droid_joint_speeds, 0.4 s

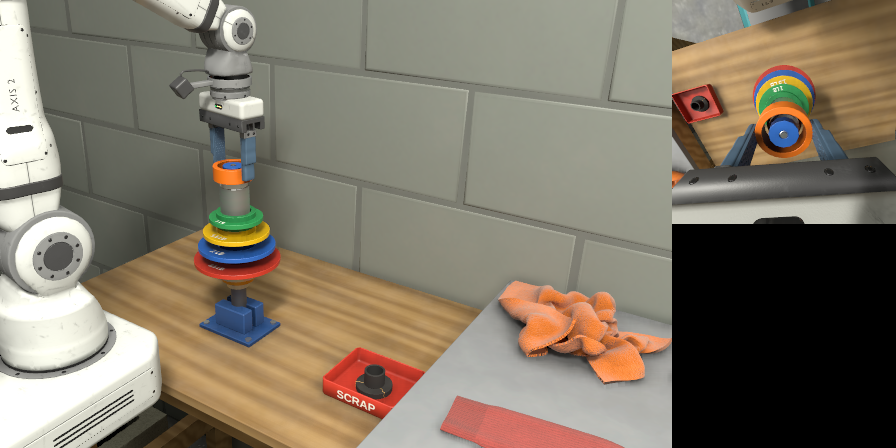R joints 10 -7 126 0 61 0, 386 -58 306, 0 0 -100, 17 99 0, 65. Torso joints 402. Camera -396 -773 643, 77 50 -38, 55 -83 2

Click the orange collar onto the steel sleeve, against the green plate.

[0.00, 0.05, 0.06, 0.00, -0.11, 0.00, 0.50, 0.000]
